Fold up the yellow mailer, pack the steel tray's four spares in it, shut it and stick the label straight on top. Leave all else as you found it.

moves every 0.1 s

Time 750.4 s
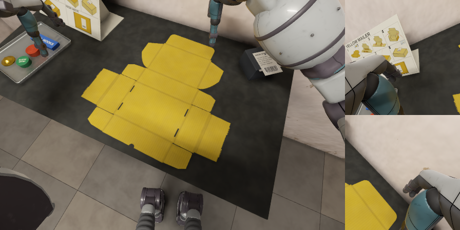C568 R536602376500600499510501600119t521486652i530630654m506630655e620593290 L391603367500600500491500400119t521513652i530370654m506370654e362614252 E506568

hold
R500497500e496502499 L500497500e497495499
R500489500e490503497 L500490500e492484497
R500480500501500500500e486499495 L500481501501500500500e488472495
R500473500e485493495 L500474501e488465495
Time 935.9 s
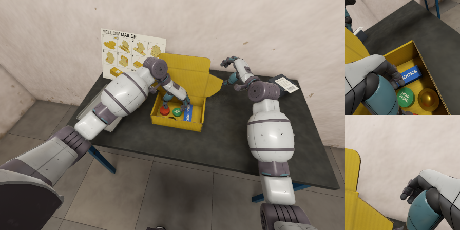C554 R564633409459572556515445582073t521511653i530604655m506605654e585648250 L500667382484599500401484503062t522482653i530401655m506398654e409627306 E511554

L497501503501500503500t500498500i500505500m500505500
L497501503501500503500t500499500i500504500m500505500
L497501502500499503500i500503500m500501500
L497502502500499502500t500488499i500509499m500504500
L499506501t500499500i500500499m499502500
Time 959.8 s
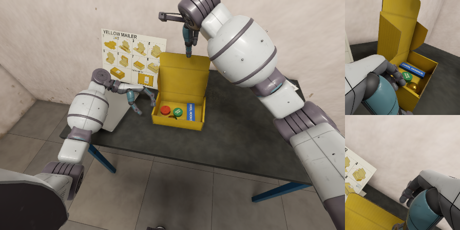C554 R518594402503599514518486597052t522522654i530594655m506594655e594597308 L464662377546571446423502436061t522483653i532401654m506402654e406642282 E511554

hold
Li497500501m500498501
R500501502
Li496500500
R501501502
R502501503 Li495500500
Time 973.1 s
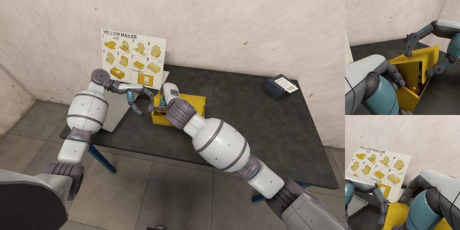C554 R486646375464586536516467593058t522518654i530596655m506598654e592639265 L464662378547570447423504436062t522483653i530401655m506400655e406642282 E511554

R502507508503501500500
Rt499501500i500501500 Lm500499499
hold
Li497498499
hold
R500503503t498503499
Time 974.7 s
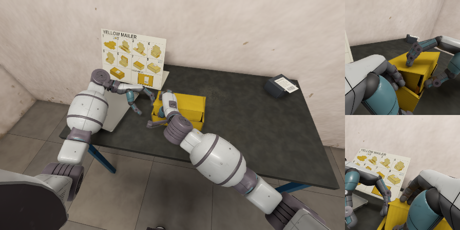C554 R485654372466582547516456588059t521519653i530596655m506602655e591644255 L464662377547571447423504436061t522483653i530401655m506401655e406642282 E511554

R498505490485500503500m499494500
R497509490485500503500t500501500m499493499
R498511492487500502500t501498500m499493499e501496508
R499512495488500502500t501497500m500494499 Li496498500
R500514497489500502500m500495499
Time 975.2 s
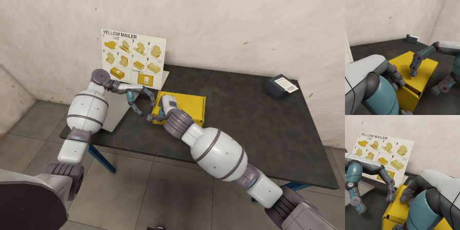C554 R484658366462589527517479596055t521521653i530596655m505597655e591642259 L464662377547570447423504436061t522483653i530401655m506401655e406642282 E511554

R500512499492500502500 Li496498500
R500506501496500501500
Rm500499500
R500502501m500500501 Lm500500499
Li496497500
Rm500501501
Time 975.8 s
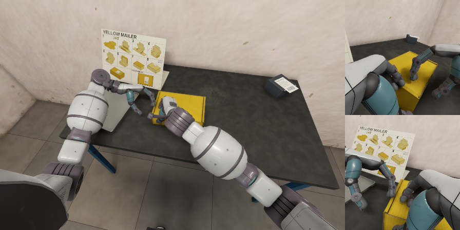C554 R484660365461590520518486597055t521520653i530596655m506594654e591642260 L464662377547570447423504436061t522483653i530401654m506401654e406642282 E511554

Rm500501500 Lm500499500
R503496502t500503500i500497500m500497500 L501507499t500497500i499502500m500502500
R512480502500498500500t500505500i500494500m500495500 L502500499t500494500i500506500m500506500
R521464502500496500500e526484510 L502493499t500490500i500510500m500509500
R526457500500495500500t500504500i500496500e530479512 L502487499499500503500t500489500i500512500m500511500
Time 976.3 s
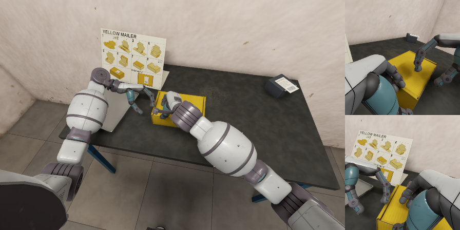C554 R490650364460590519514485598046t521524653i529591655m506590654e596639260 L465660376546571446423501436048t522476653i530408654m506408654e406642281 E511554

R528461498500495500500t500501500e532478508 L503481500502501504500t500490500i500511500m500511500
R532471498500494500500t501509499i500493499m500497500e536478501 L508477501507502506500t500491500i500510500m500510500
R537479499500494500500t500501500i500499500m500499500e541476495 L513475502512503509500i500504500m500504500
R540483499500493500500t500504500i500498500m500499500 L516479502514503510500t499498500i500503500m500503500
R540482499501493501500t499498500i500503500m500501500 L517483502514503510500t499501500i500499500m500499500
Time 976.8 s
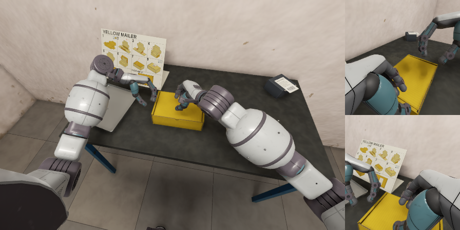C554 R508636364459590516503484599039t522528653i529587655m506588654e615627261 L470649378533585458420502440027t522466653i530418654m506419654e403640284 E511554

R539483498500493501500 L517486502514504510500t500497499i500504499m500502500
R539482498500493500500t500498500 L516486502514504510500t500501500i501500500m500500501
R538481499500493500500 L516486503514503509500t500499500i501500500e502498506
R538483499500493500500e537468488 L516487502514503509500t501491498i500505499m500502499e503498506
R540483499500493500500e535466486 L517487502515504510500t500501501i500499501m500501500e501497507
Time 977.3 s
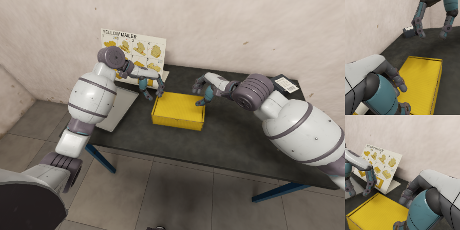C554 R529626362457590511491484598042t521527653i530589654m506589654e635612255 L478641380514597481416501446021t522462652i530421654m506420654e403638288 E511554

R541481499501493500500e533466485 L516486502515504510500t500500501i499500500e500495508
R539482499501494500500e530467484 L517487502515503510500
R532486499500495500500e523474487 L514490501512503508500
R517491500 L508494501507502504500
R505498500
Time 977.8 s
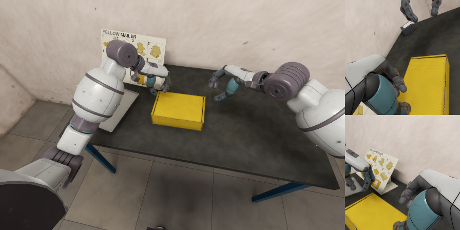C554 R544618362456589509483482597042t521527653i529589654m506589654e648598249 L483636382500600501413500450024t521464653i529420654m506420655e403636292 E511554

L499502500
hold
hold
hold
R500502498 L500501499
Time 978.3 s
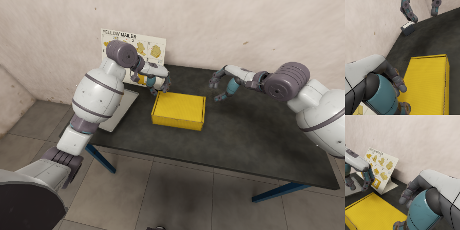C554 R544618362456589508483483597042t521527653i529589654m506589654e648598248 L483636382501600500413501450024t521464654i529420654m506420655e403636291 E511554

L500502499
hold
R500500499
hold
hold
R500501500500499500500
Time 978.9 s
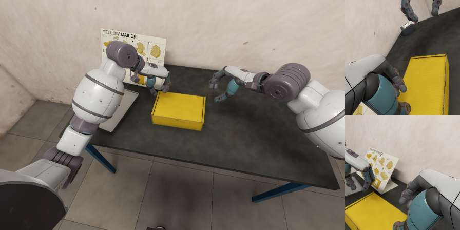C554 R544619361456589508483483597042t521527653i529589654m506589654e648598248 L483636382501600500413501450024t521464654i529420654m506420655e403636291 E511554

hold
R499501501501498499500
R498501501501497497500
R498501501502496496500
R498501501502494495500
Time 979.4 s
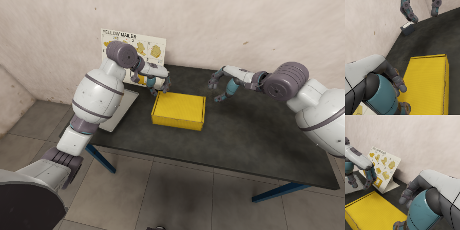C554 R543619362459591508478481596042t521527653i529589654m506589654e648597249 L483636382501600500413501450024t521464654i529420654m506420655e403636291 E511554

R498502501503493493500
R498502502503492492500
R498503502504490491500
R497502503505489490500
R497502503505488489500
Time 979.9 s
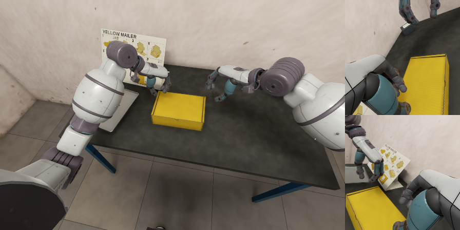C554 R543620362472595509460480589042t521527653i529589654m506589654e648594254 L483636382500600500413501450024t521464654i529420654m506420655e403636291 E511554

R497501503505486488500
R498502503506485487500
R498502504506484487500
R498501505507483486500
R498500506507482485500
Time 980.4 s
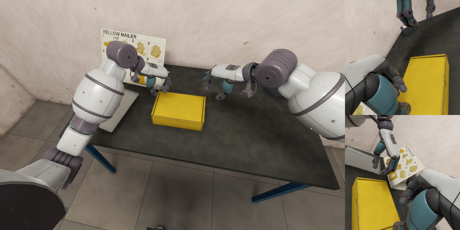C554 R543621365492599515432483572042t521527653i529589654m506589654e647590262 L483636382500600500413501450024t521464654i529420654m506420655e403636291 E511554

R499499506507481485500
R500498507508479484500e498484517
R500498508508478484500e498482518
R501497509508478484500e497481518
R501497509508477483500e497482518
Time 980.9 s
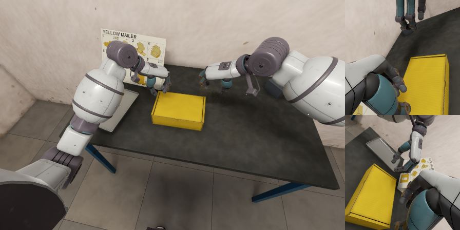C554 R543621369510595528410496543042t521527653i529589654m506589654e645582271 L483636382500600500413501450024t521464654i529420654m506420655e403636291 E511554

R501495510509476483500e497480518
R501495510509476483500e496480518
R502493511508475483500e496479517
R502491512508475483500e496477517
R502491512508475483500e496476517
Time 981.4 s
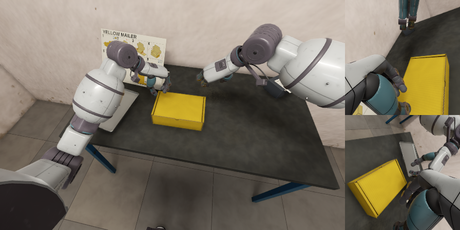C554 R545617376520583552403526497042t521527653i529589654m506589654e644571280 L483636382500600500413501450024t521464654i529420654m506420655e403636291 E511554

R502491512507474484500e496477516
R501490512507474484500e495476515
R502489512507474484500e495475514 L500499500
R502489512506475485500e495475513
R501489511505475485500e495476512
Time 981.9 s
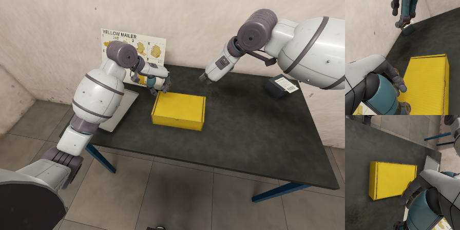C554 R546611383512570571426554460042t521527653i529589654m506589654e641558288 L483637382500600500413501450024t521464654i529420654m506420655e403636291 E511554

R501487511506475486500e495475511
R502488511505476486500e495475510
R502489509504477487500e495476509
R502487509504478488500e495476508
R502488508503479488500e495476507
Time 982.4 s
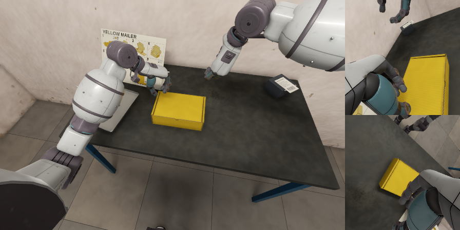C554 R546604389495562579463572441042t521527653i529589654m506589654e639545292 L483636382501600500413501450024t521464654i529420654m506420655e403636291 E511554

R501490507503480489500e494478507
R502489507502481490500e495478506
R502489506502482490500e495480505
R502490505502483491500e495481504
R502490504501484492500e496482503
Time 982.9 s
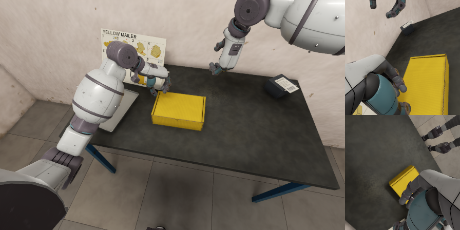C554 R547599392478561576499578438042t521527653i529589654m506589654e637534295 L483636382501600500413501450024t521464654i529420654m506420655e403636291 E511554

R502492503500486493500e496484503
R502494503501488493500e496486503
R502492504501489494500e497486501
R502494502500491495500e497489501
R501495501500492496500e498491501
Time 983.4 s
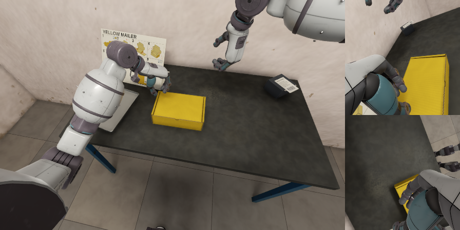C554 R548595394468563571522577440042t521527653i529589654m506589654e635527296 L483637382501600500413501450024t521464654i529420654m506420655e403636291 E511554

R501496501500494497500e498492501
R501497501500495498500e498494501
hold
R500499501500499499500
hold
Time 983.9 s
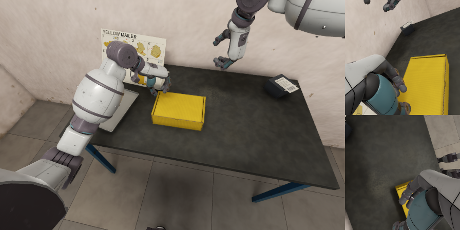C554 R548594394465564568529576442042t521527653i529589654m506589654e634525296 L483637382501600500413501450024t521464654i529420654m506420655e403636291 E511554

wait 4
R500499500
hold
R500499500
hold
hold
hold
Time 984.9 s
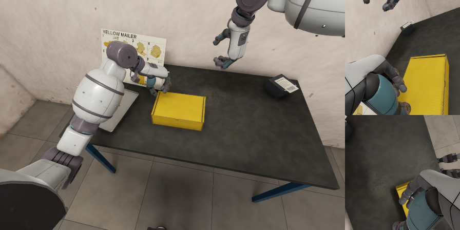C554 R548593394466564568529576442042t521527653i529589654m506589654e634524296 L483636382501600500413501450024t521464654i529420654m506420655e403636291 E511554

B501498500
B501495500
B502492500
L501500500500500501500 B503490500
B504487500
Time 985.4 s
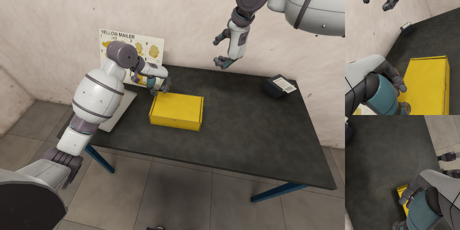C554 R548593394466564568529576442042t521527653i529589654m506589654e633524296 L483636382500600500413500450024t521464654i529420654m506420655e403636291 E511554

B505484500
B506481500
L501500500 B506479500
B507477500
B508474500
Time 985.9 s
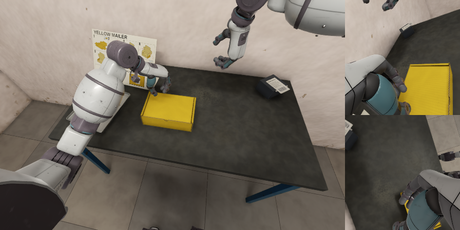C554 R548593394466565568529576442042t521527653i529589654m506589654e634524296 L483637382500600500413500450024t521464654i529420654m506420655e403636291 E511554

B509472501
B509470501
B509469500
B510467500
R500499500 B511465500
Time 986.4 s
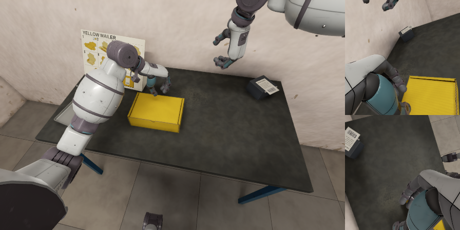C554 R548593394466564568529576442042t521527653i529589654m506589654e632524296 L483636382500600500413500450024t521464654i529420654m506420655e402636291 E511554

B511463500
B511462500
B511461501
B512461501
B512460500
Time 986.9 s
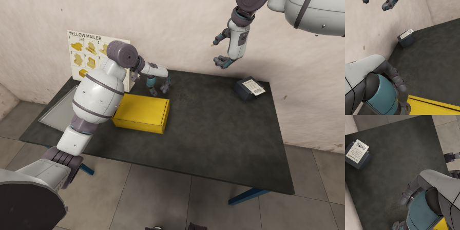C554 R548593394466564568529576442042t521527653i529589654m506589654e634524296 L483636382500600500413500450024t521464654i529420654m506420655e403636291 E511554

B512459500
B512459500
B513459500
B513459500
B512459501
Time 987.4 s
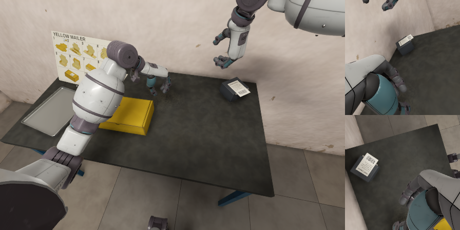C554 R548593394466564568529576442042t521527653i529589654m506589654e632524296 L483636382500600500413500450024t521464654i529420654m506420655e401636291 E511554

B512460501
B512461500
B511462500
B511462500
B511464500
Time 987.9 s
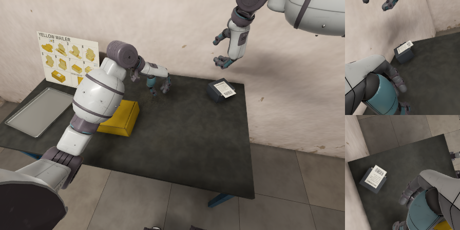C554 R548593394466564568529576442042t521527653i529589654m506589654e632524296 L483636382500600500413500450024t521464654i529420654m506420655e401636291 E511554

B511465500
B510467500
B509469501
B509471500
B508473500
